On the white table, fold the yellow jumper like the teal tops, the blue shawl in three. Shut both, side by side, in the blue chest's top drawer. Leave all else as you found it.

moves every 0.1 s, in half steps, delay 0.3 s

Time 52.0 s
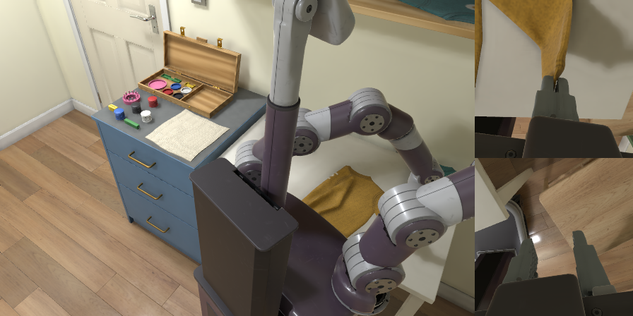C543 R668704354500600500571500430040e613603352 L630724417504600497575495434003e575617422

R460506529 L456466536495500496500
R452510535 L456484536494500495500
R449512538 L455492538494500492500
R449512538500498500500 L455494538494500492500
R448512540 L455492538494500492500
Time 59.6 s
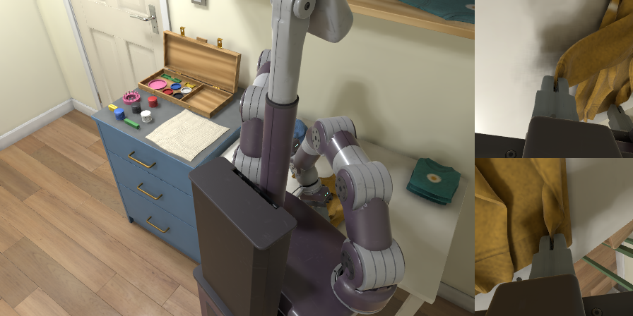C543 R578743432540585465564447444002e561636416 L559737483538586467565450443003e529624476

L502498494
hold
hold
hold
R500502497
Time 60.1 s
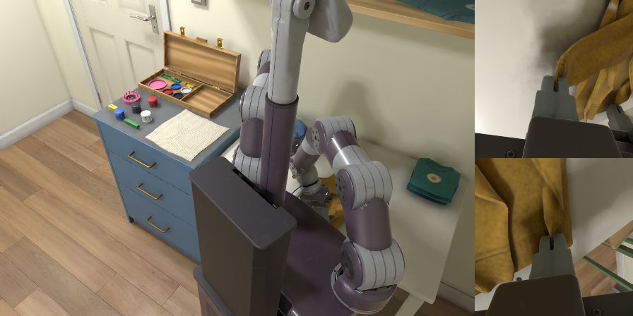C543 R577743432540585465564447444002e561636416 L560737483538586467565450443003e529623475

R500504497500500500510
R501500498500500500508
hold
R500498497
R500498497500500500510
hold
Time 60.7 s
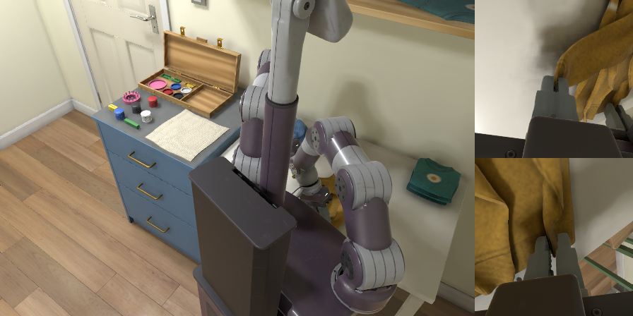C543 R578744433540585465564447444010e562637416 L559737483538586467565450443003e529623475

hold
R500498497
R500496497
R498494499502500501500 Le502494507
R497494500
R498496499
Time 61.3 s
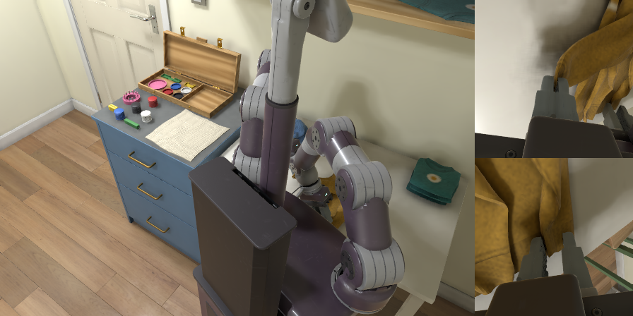C543 R578744432540585465564447445020e562637416 L559737483538586467565450443003e529623475

hold
hold
R500488500508500506500
R499476504514502514504
R498470506514502517500
R499468504514500517500
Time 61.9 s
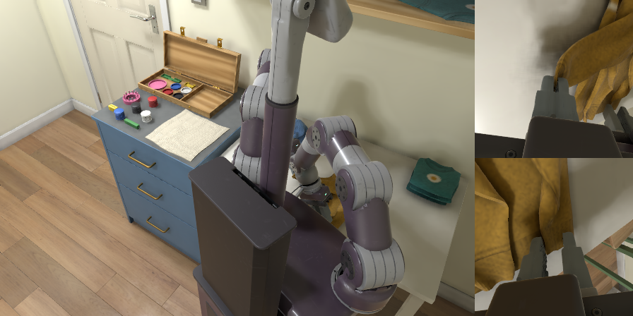C543 R577743433539585466565448444020e562634414 L559737483538586467565450443003e529623476

R511458493517500520503
R523446485520500522506
R528440482519500524500
R530442480519500524503
R540454471516498518500
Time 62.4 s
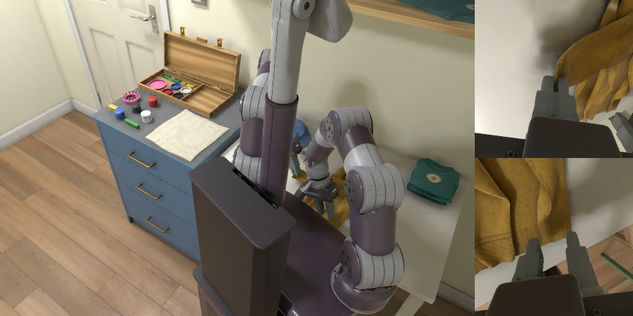C543 R579733433523595480571470437030e570618404 L559737483538586467565450443003e529623476

R553468461513496516503
R559474458508496515500
R562474458510496513503
R560476456510494513500
R560476456510494513503
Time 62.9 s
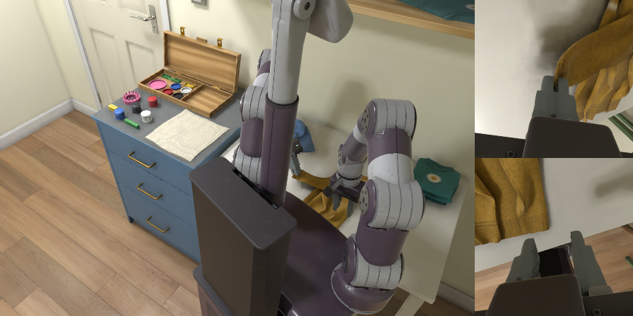C543 R590721426504600497576495436036e582605387 L559737483538586467565450443003e529623476

R560474456510494513500
R559474458510494513504
R560474456510494513500
R556476461508496512500
R535486474505498507500
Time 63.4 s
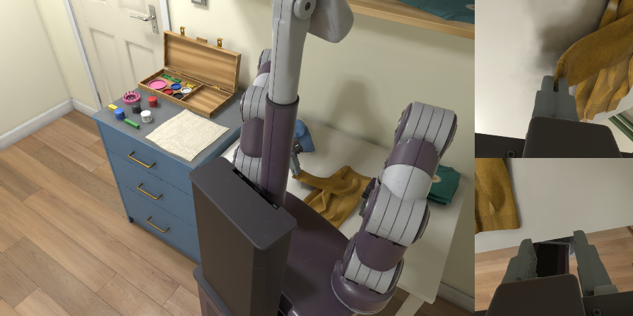C543 R607714414491599508579512440046e591600374 L560737483538586467565450443003e529623476

R511496491
hold
hold
hold
hold
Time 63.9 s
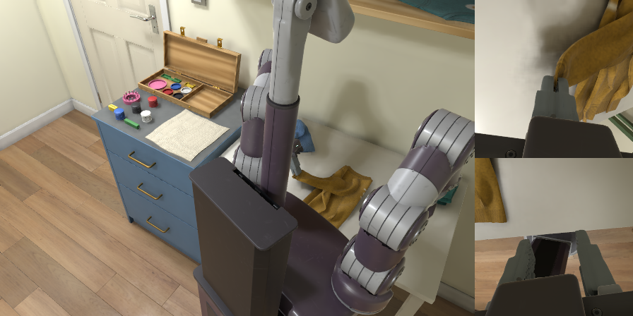C543 R617710408483598513580521443046e595600369 L560737483538586467565450443003e529623476

L501482483505506504500
L504466467511512509500
L508458460511512512500
L508458460509512511500
L507460461509514511500
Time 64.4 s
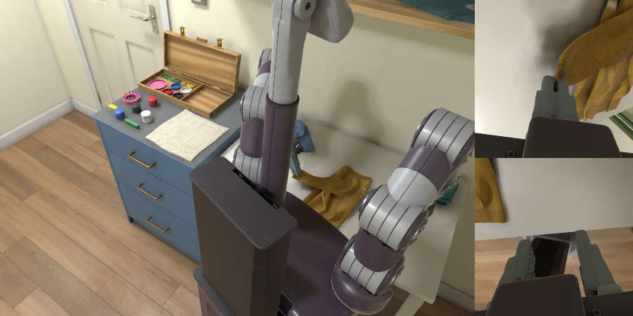C543 R616710408484598513580521443046e595600369 L560735481535588468564453440003e531619471

L507462461509514511500
L511472459511516512500
L516482456512520510500
L519486456514520509500
L518486457515520510500
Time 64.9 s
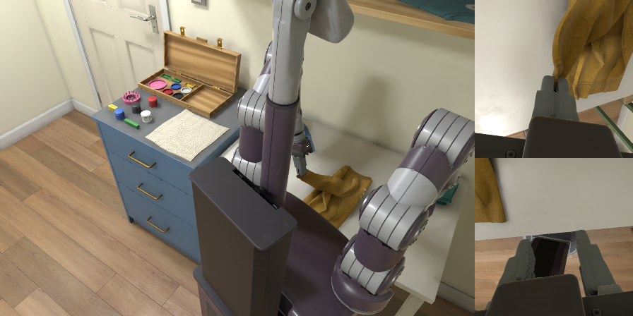C543 R616710408484598513580521443046e595600370 L562725470522594475561467428003e534607457

L518484457514520512500
L518486457512520510500
L519496459516520509500
L519506461518522507500
L521510463518524507500
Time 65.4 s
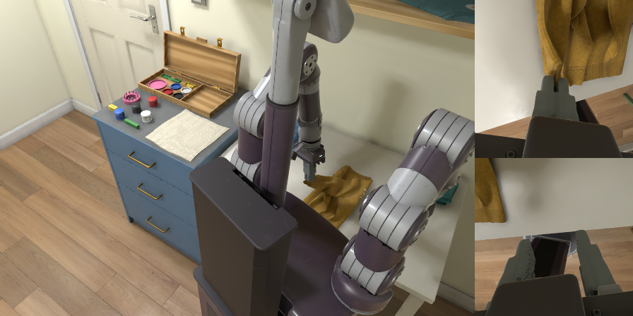C543 R616710408484598513580521443046e595600370 L567721458508599486548484414003e539601445

L521512463518522507500
L521510463518522507500
L521510463516522506500
L516520469516520503500
L511530475514518502500
